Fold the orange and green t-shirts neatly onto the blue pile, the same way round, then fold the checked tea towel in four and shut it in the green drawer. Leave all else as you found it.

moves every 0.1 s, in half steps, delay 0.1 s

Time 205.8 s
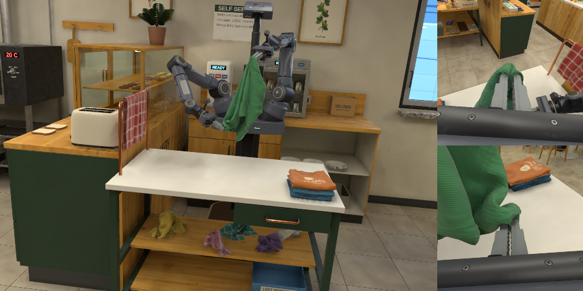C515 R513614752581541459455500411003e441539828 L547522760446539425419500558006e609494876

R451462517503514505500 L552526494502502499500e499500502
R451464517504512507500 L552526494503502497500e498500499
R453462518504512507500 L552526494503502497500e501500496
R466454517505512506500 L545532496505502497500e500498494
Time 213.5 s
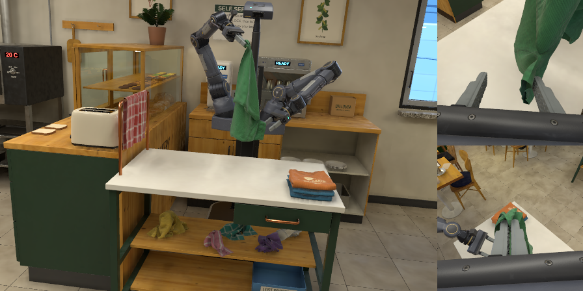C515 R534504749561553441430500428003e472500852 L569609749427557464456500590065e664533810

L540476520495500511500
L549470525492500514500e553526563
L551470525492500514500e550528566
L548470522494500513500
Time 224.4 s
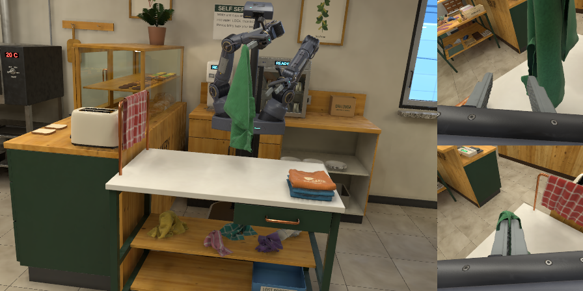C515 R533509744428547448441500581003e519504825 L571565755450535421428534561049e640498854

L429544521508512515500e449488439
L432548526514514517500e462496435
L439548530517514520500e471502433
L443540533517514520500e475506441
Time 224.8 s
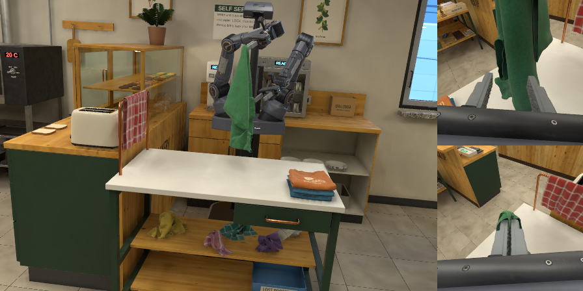C515 R533509744428547448441500581003e519504825 L557575759439536429431521569049e628495841

L454532530515512519500e483510449
L463524529514510517500e489510457
L472516523511508513500e495508467
L483508516506506508500
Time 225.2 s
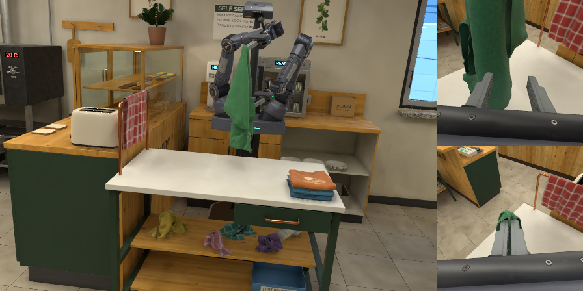C515 R533509744429547448441500581003e519504825 L547582765429535438435503576049e624497830

L491504508503504503500
hold
hold
hold
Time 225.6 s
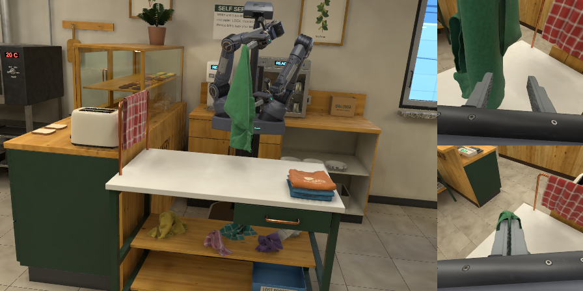C515 R533509744428547448441500581003e519504825 L546583767427534441437500578049e623498827

L489510495498502501500
L479522486496502505500
L476528481496504505500
L476526481496504505500
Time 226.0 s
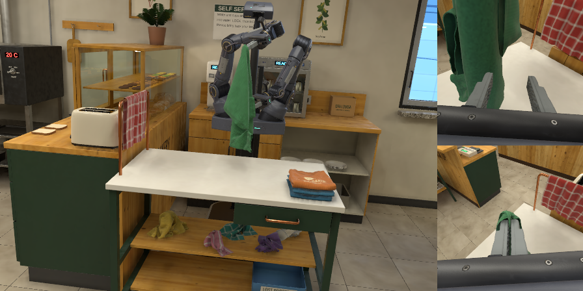C515 R533509744429547448441500581003e519504825 L543586764425532441438500579049e620499821

L478524481494504505500
L476524483494504505500
L476526483496504505500
L476524481496504505500
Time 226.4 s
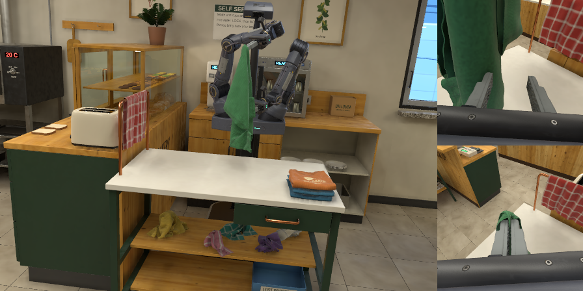C515 R533509744429547448441500581003e519504825 L538592760422527443441500581049e614505809

L478514483497502503500
L477502485
L477498487
L477498485
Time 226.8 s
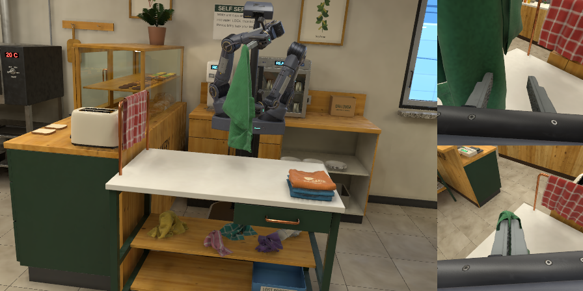C515 R533509744428547448441500581003e519504825 L532595755421524444442500581049e609510802

L478500483
L477498485
L477498487
L477498485
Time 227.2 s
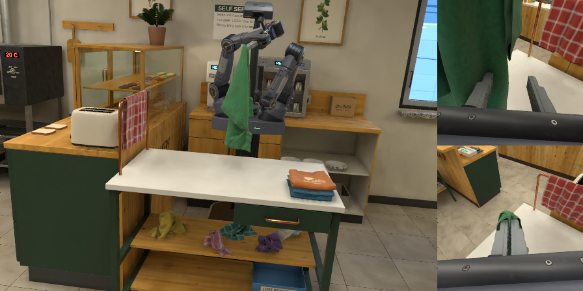C515 R533509744428547448441500581003e519504825 L527595751421524444442500581049e606511800

L477498485
L477496485
L486488492
L496478501
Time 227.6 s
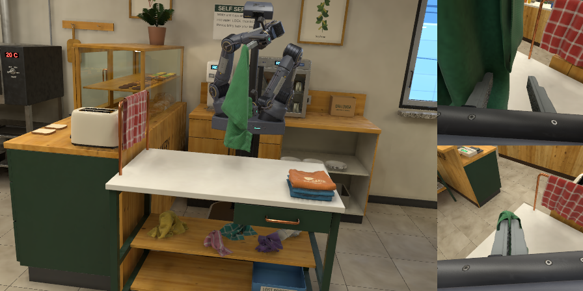C515 R533509744429547448441500581003e519504825 L523594748421524444442500581049e604512799

L501472502
L501472502
L499472502
L499474502
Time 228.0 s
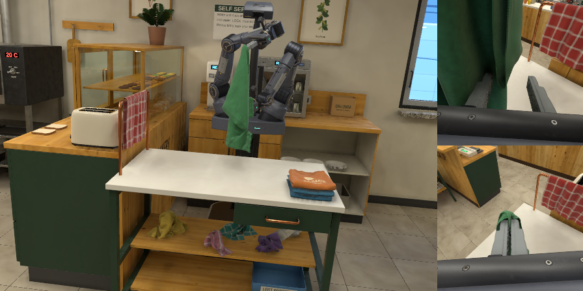C515 R533509744428547448441500581003e519504825 L523589748421524444442500581049e606509802

L499484502
hold
hold
hold
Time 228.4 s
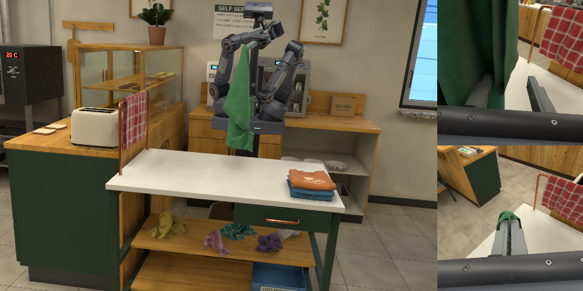C515 R533509744428547448441500581003e519504825 L523586748421524444442500581049e607507805

hold
L499498504
hold
hold
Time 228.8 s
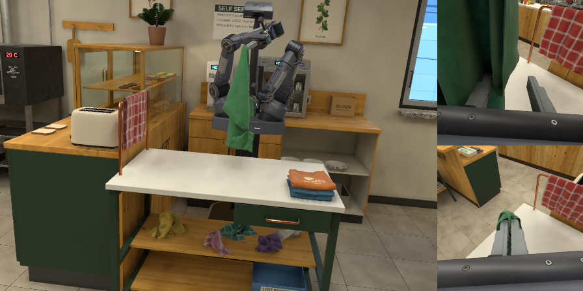C515 R533509744428547448441500581003e519504825 L523586748421524444442500581049e607507805

hold
hold
hold
hold
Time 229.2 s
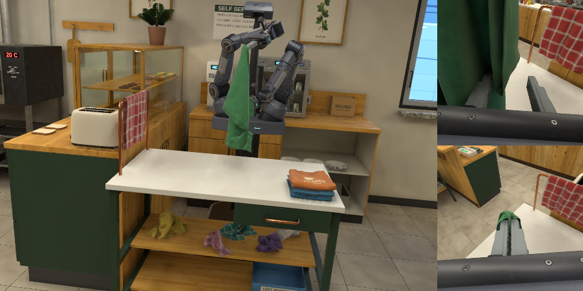C515 R533509744428547448441500581003e519504825 L523586748421524444442500581049e607507805

hold
hold
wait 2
L494498498
L489498495
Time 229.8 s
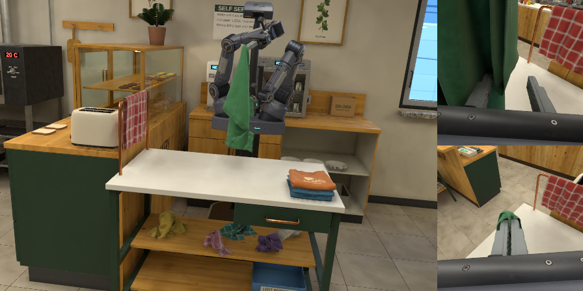C515 R533509744428547448441500581003e519504825 L523586748421524444442500581049e607507805

L487496496
L488496497
L488496497
L489498495500500500492
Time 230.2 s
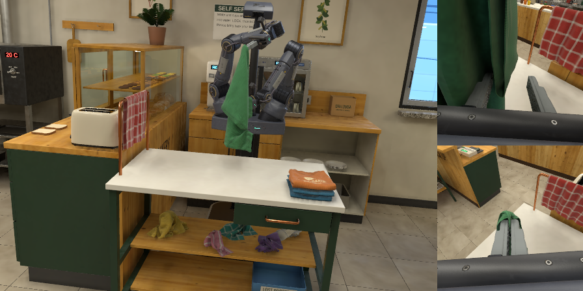C515 R533509744428547448441500581003e519504825 L521586747421524444442500581049e606508804

hold
L498498499500500500484
L500498500
L502498501500500500492
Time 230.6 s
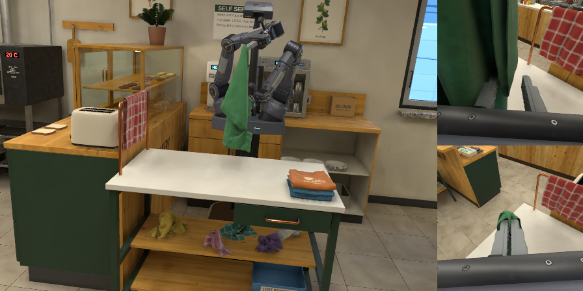C515 R533509744428547448441500581003e519504825 L519585746421524444442500581033e605508804

L502500501
L500498500500500500491
L500498500
L502498501498500499492
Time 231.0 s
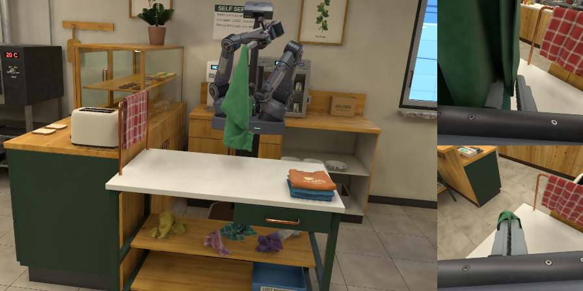C515 R533509744428547448441500581003e519504825 L520586745421525444442500581016e605508804

hold
L500500500500500500495
hold
L500498500
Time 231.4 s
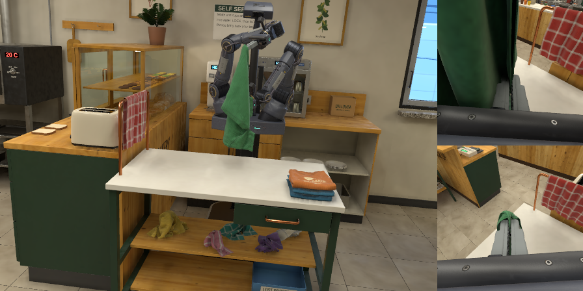C515 R533509744429547448441500581003e519504825 L520586745421524444442500581003e606508803

hold
hold
hold
hold
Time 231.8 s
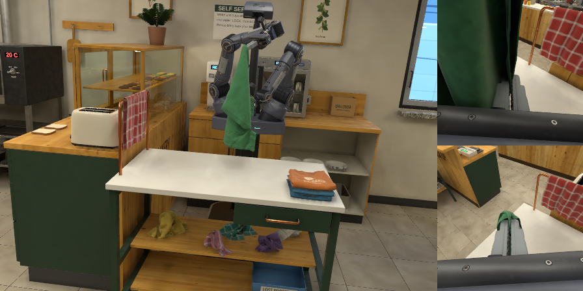C515 R533509744429547448441500581003e519504825 L520586745421524444442500581003e606508803

hold
L503498505
L511496513
L521494523
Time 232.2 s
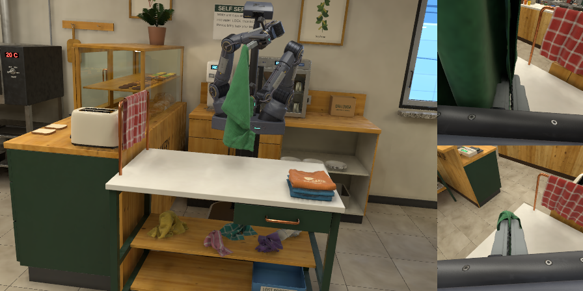C515 R533509744429547448441500581003e519504825 L521585746421524444442500581003e607508804

L525494528
L527494529
L528494527
L526492526
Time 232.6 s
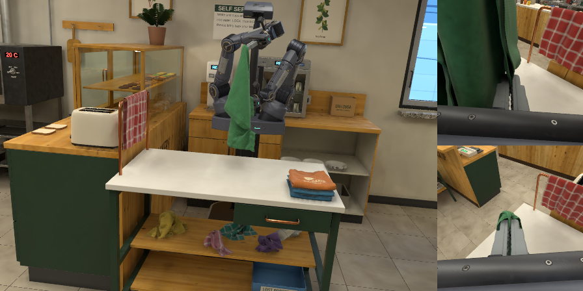C515 R533509744428547448441500581003e519504825 L526584750421524444442500581003e610506807

L525492528
L525494528
L526494526
L526492526
